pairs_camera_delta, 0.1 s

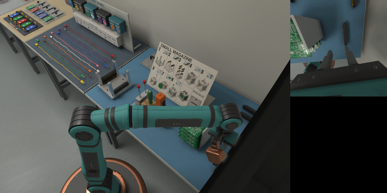R 335 220 1045, 8 64 76, 78 43 -45, 39. Base. Camera 1142, -8 -65 -76

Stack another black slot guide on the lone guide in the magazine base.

position x=+39 y=+43 z=+20 rotation rx=+0.5 ry=+4.8 rz=+5.1 | base forward=+0 left=+0 turn_left=+0.0
